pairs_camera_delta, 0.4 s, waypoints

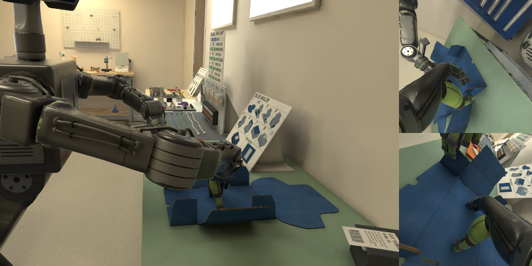R 52 215 973, 6 95 29, -14 -28 95, 96, tips 12 -12 123, 21 106 124, 3 106 124, -12 107 122, -29 105 102. L -100 129 1061, 30 90 33, -20 -28 94, 30, tips 15 -26 124, 24 -70 125, 6 -70 125, -10 -40 65, -21 -39 59. Base. Camera 473, 4 -96 -26

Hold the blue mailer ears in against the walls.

R: position x=-3 y=+15 z=-1 rotation rx=-1.9 ry=-0.3 rz=+0.7 grip=-1 thumb thumb_x=+3 thumb_y=+0 thumb_z=+0 index index_x=+0 index_y=+0 index_z=+0 middle middle_x=+1 middle_y=+0 middle_z=+2 ring ring_x=+0 ring_y=+0 ring_z=+0 little little_x=+0 little_y=+0 little_z=+0 | L: position x=+5 y=+12 z=+5 rotation rx=-0.1 ry=+0.1 rz=-0.1 grip=+5 thumb thumb_x=+0 thumb_y=+4 thumb_z=+0 index index_x=+0 index_y=-1 index_z=+0 middle middle_x=+0 middle_y=-1 middle_z=+0 ring ring_x=+0 ring_y=+0 ring_z=+0 little little_x=+0 little_y=+0 little_z=+0 | base forward=+0 left=+0 turn_left=+0.0
